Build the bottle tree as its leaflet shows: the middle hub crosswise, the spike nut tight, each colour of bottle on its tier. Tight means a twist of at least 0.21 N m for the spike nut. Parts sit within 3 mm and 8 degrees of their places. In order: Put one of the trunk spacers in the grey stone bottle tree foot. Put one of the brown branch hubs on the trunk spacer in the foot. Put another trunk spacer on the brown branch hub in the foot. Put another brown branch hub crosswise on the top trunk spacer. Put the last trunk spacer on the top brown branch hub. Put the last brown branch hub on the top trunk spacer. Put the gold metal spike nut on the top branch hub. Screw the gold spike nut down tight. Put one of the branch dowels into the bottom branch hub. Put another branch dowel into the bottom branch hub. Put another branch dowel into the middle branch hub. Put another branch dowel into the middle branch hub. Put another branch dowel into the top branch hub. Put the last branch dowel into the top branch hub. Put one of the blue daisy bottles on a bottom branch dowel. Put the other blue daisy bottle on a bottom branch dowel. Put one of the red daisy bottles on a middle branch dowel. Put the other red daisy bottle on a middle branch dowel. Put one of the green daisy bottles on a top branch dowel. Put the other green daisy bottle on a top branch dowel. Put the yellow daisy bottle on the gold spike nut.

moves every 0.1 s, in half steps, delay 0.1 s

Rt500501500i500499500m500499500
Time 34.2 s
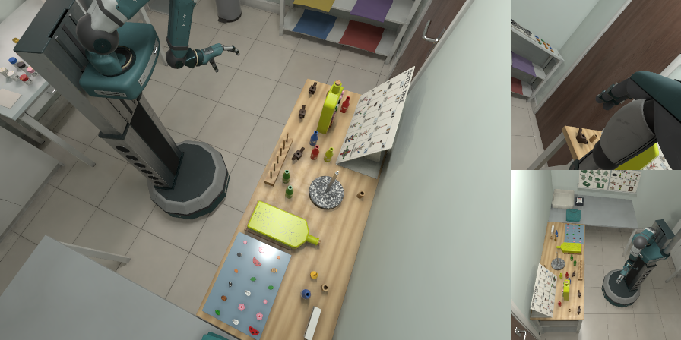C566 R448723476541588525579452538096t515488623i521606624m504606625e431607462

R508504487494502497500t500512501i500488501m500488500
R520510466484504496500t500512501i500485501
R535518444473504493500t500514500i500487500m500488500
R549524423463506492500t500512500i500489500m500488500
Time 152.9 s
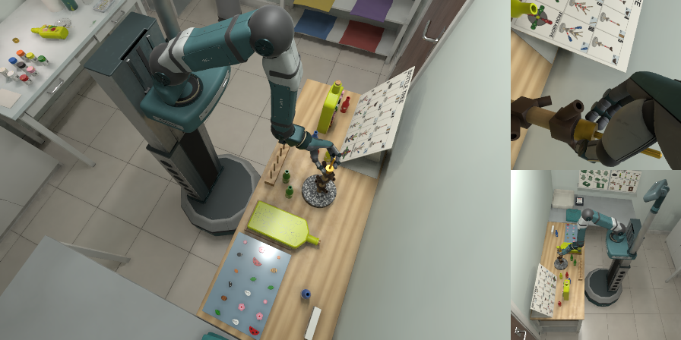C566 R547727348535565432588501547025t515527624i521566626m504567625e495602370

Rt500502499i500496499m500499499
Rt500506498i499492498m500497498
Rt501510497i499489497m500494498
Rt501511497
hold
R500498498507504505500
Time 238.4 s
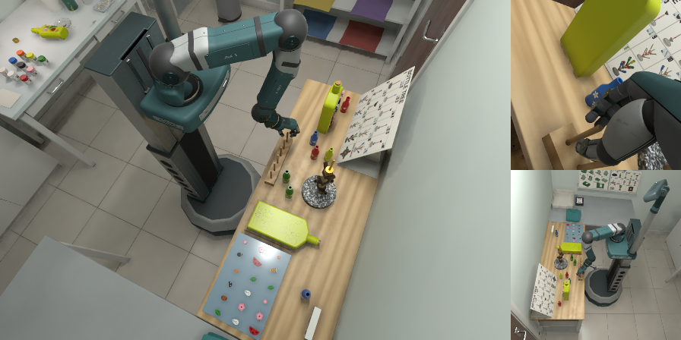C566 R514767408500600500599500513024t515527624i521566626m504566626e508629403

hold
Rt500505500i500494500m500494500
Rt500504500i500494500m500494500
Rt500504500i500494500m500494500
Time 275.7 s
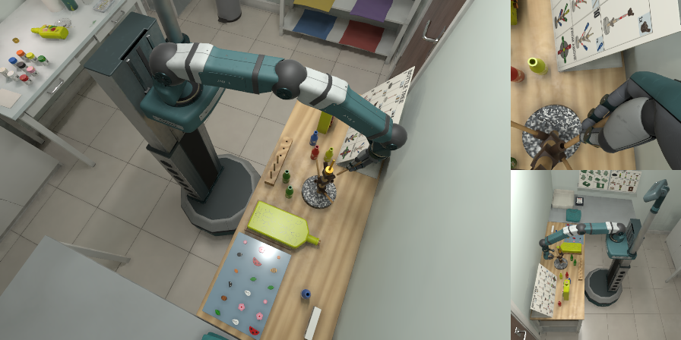C566 R569735352436575483570566527000t516540625i521554625m504548625e507638370

R492496501
hold
hold
hold
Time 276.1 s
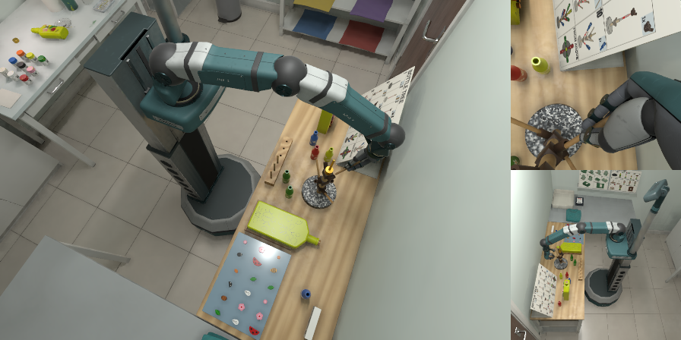C566 R568734352436575483570566527000t516540625i521554625m504548625e506636370

R500500500500504498500
R498502500498506496500
R498502500498506496500
R498502500498506496500
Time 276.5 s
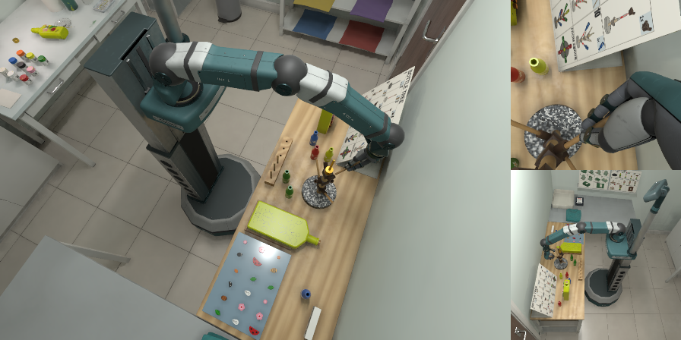C566 R568735352436576484571565525000t516540625i521554625m504548625e506634370

R498506498
R498506498500502498500
R498506498
R498506498
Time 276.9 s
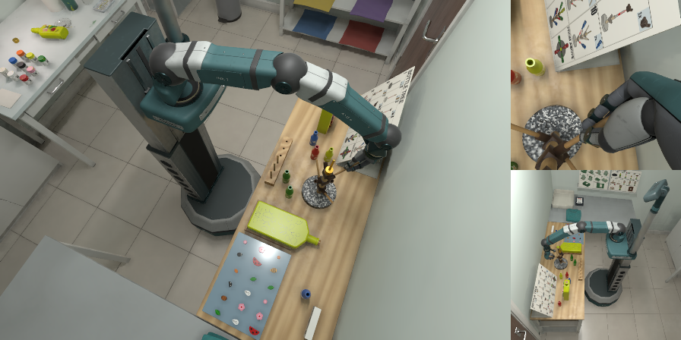C566 R568736352438577485573564522000t516540625i521554625m504548625e506633370

R498508496
R498508496
R498508498
R496506500
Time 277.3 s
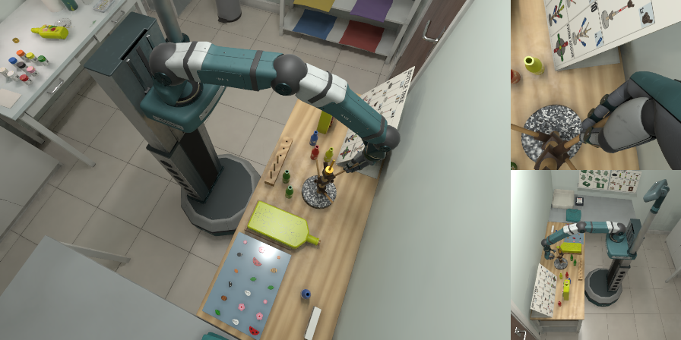C566 R567737351438577485574564522000t516540625i521554625m504548625e506634370

R492506499
R490504499
R492502499
hold
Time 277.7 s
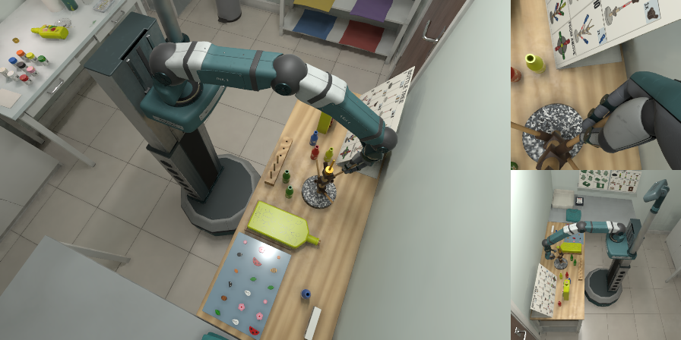C566 R566739351438577485574564522000t516540625i521554625m504548625e506633369

hold
hold
R506494501
R512488503500498500500
R516484504
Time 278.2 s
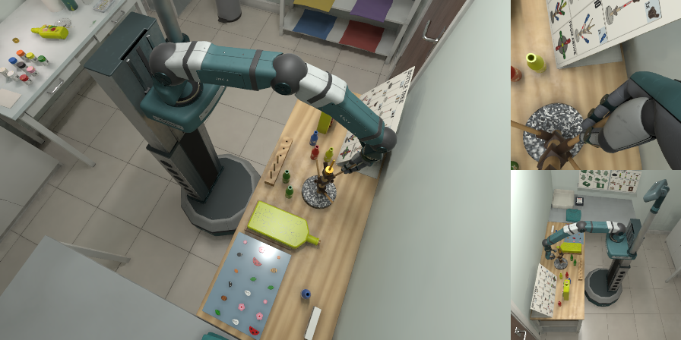C566 R566738351438577485574564522000t516540625i521554625m504548625e506633369

R514486504
R508492503
hold
hold
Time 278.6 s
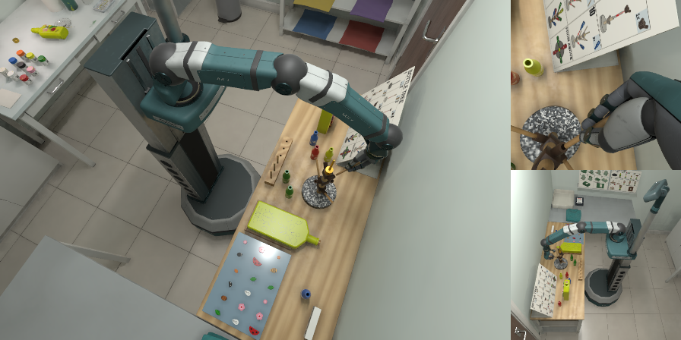C566 R569736352438577485573564523000t516540625i521554625m504548625e506634370

hold
R496500500
R492500499500502500500
R494502499
R498506498
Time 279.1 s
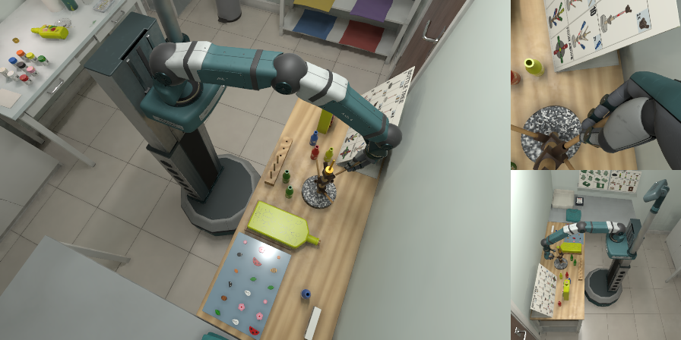C566 R568736352438577485573564522000t516540625i521554625m504548625e506633370

R498508498
R498508498
R498506498
R498506496
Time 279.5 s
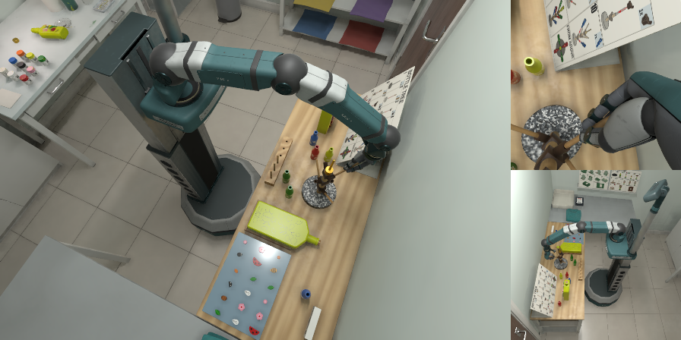C566 R567737352438577485574564522000t516540625i521554625m504548625e506634370

R494506497
R490508499
R486508498
R484512496
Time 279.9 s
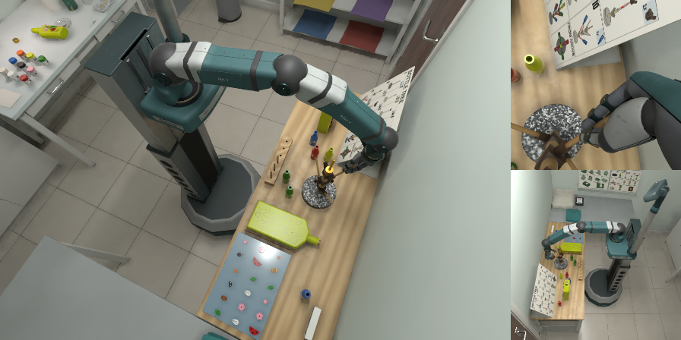C566 R566739351438577485574564522000t516540625i521554625m504548625e506634369

R485516494
R484516496
R490510499
R496502500
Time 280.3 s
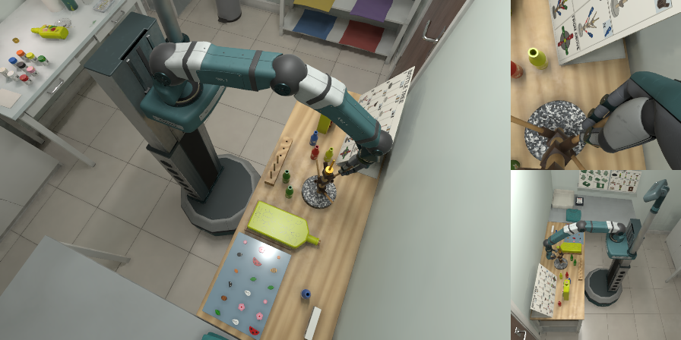C566 R563742350438577485574564522000t516540625i521554625m504548625e505632369

hold
hold
Rt499501499i500498500m500501500
Rt499495500i500504500m499509501
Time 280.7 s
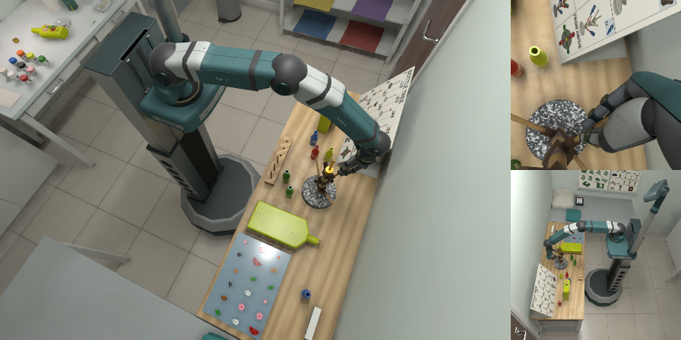C566 R563742350438577485574564522000t516540625i521554625m504548625e505632368

Rt499488500i500513501m500515500
Rt499487500i500510499m500517500
Ri500509500m500513500
Rm500506500
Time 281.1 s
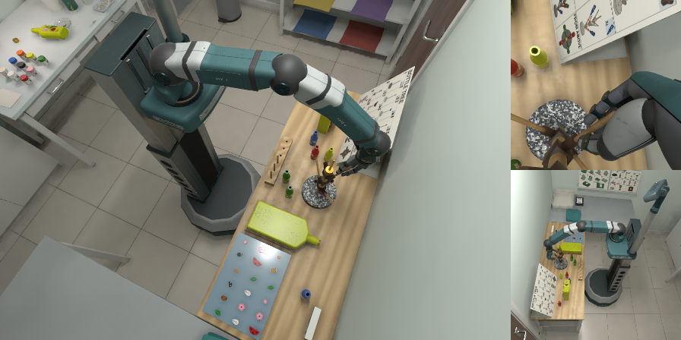C566 R562742350438577485574564522017t515531625i522563626m504561625e505632368

hold
hold
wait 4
R518482504500498500500t500501500i500499500m500499500
R537462512500496500500
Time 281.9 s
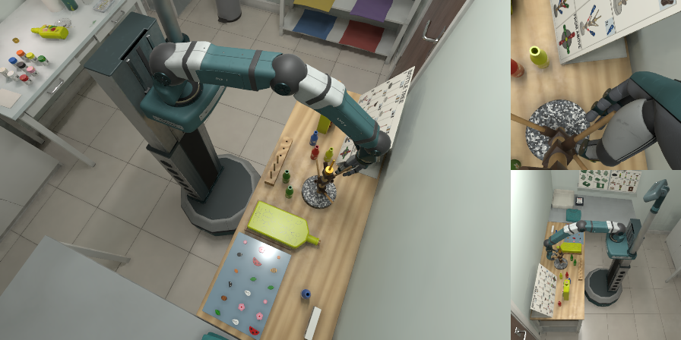C566 R562742350438577485574564522026t515527624i522568626m504567625e505632368

R543448525498490496500
R532448534497488490500
R499464542496492481500
R462484548495498475500
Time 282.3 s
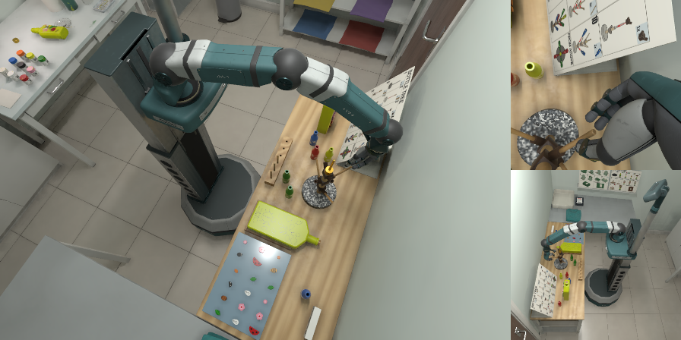C566 R570733355442579481574561526024t515527624i522567626m504567625e506629372

R440496549495504471500
R416512545496518467500
R393530540500534464500
R377540534504542462500
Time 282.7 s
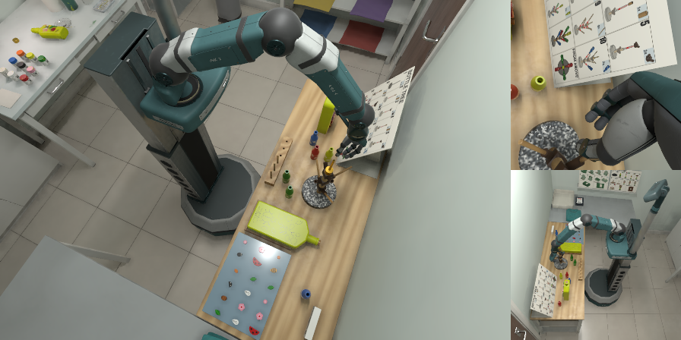C566 R559732364459589480587545520024t515528624i522567626m504566625e499606377

R374544530508546463500
R374546526510546465500
R375548522512542465500
R375552516512538467500
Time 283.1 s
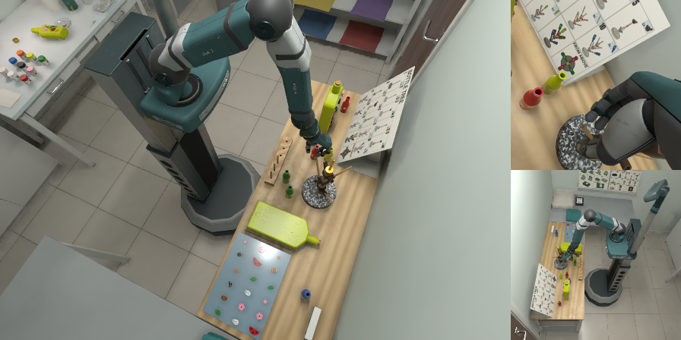C566 R534741372481598495598519491024t515528624i522567626m504566625e495599377

R378552510509532471500
R389552501504522480500
R406550493499514492500
R433540486496504500500
